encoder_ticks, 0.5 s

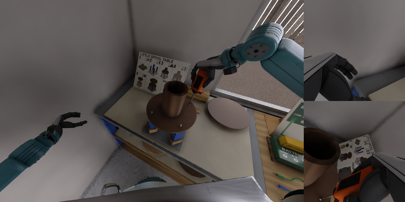R joints 69 62 -46 119 72 -79 23, 475 -259 338, 4 -2 -100, 90 44 2, 36, tips 10 20 124, 21 69 125, 3 72 125. L joints -19 56 -2 121 4 -31 118, 457 344 156, 58 -58 -57, -71 -71 0, 57, tips 15 -11 124, 21 -83 125, 4 -83 125. Torso joints 371. Base. Head -6 48. Camera 126 -9 625, 66 -7 -74, -10 -99 0
2834,2755,1520,3398,2868,1148,2309,36,10,20,124,21,69,125,3,72,125,1831,2684,2027,3419,2098,1697,3393,57,15,-11,124,21,-83,125,4,-83,125,371,0,0,2048,1982,2596

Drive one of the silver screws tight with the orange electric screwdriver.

2828,2752,1539,3334,2984,1175,2124,20,32,66,104,20,41,114,3,58,120,1830,2684,2028,3419,2098,1698,3393,57,16,-10,124,21,-82,125,4,-83,125,371,0,0,2048,1984,2596
